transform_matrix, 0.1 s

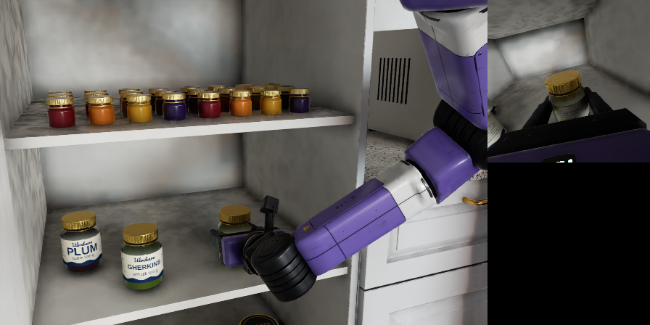R 274 -495 57, -6 -98 -21, -100 6 1, 71. Camera 551 274 412, -35 -90 -25, -93 36 -1
matrix: -0.006 -0.998 -0.061 0.274 -0.206 0.061 -0.977 -0.495 0.979 0.007 -0.206 0.057; gripper: 0.071

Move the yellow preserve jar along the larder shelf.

matrix: -0.006 -0.998 -0.061 0.274 -0.206 0.061 -0.977 -0.494 0.978 0.007 -0.206 0.053; gripper: 0.095
